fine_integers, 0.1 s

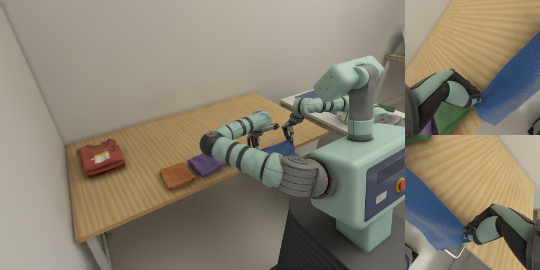R 484 -165 816, -35 3 -93, 93 -4 -36, 0, tips 13 29 105, 18 40 105, 4 39 106. L 500 49 817, -32 4 -95, -95 7 32, 0, tips 14 -31 105, 18 -43 106, 4 -41 104. Base. Camera -200 691 1523, 74 -38 -55, -48 -88 -4
48441,-16510,81638,-20586,-19697,3487,0,1322,2922,10488,1836,4048,10501,363,3917,10592,49958,4859,81665,19818,-21316,-3629,0,1387,-3124,10497,1831,-4281,10574,358,-4143,10398,0,0,0

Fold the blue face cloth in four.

50248,-16672,81274,-20854,-18921,2909,0,1717,6615,8489,1468,1771,9137,458,2592,9787,53420,4605,81395,19266,-22644,-3982,0,1756,-6709,8443,1451,-1806,9183,392,-3147,9834,-11,-3,0
